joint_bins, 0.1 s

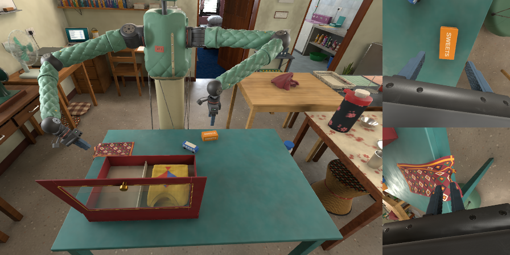R joints 56 68 -77 91 -64 61 -172, 723 -452 40, 0 60 -80, -1 -80 -60, 16. L joints 104 59 -122 123 84 -69 -26, 624 285 161, 0 0 -100, -100 0 0, 80. Torso joints 728. Base. Camera 1502 96 813, -77 6 -63, 5 100 3

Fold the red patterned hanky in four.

113 126 148 126 125 134 127 60 128 128 128 128 128 128 128 186 129 128 128 128
